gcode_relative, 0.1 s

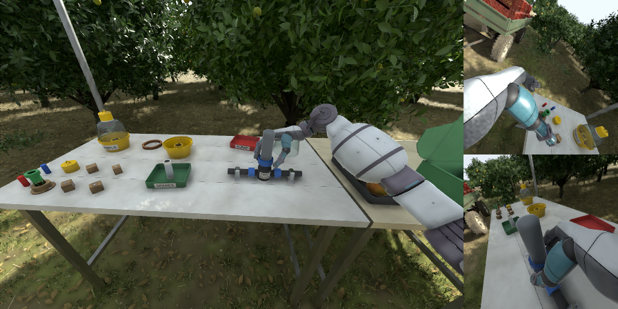R 801 -156 87, -45 48 -75, 73 68 -1, 66, tips 22 15 153, 33 101 155, 9 101 155. L 550 590 297, 88 11 -45, 19 -97 14, 119, tips 21 14 152, 30 -130 154, 6 -130 154. Base. Head -1 30. Camera 271 -3 421, 86 -2 -51, -3 -100 0

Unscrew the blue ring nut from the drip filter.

T1 G91 G1 X-0.5 Y-0.3 Z-0.4 A-0.1 B0.1 C-8.1 S66.4
T1 M100 (thumb) 0.1 1.1 0.0
T1 M100 (index) 0.0 -1.2 0.0
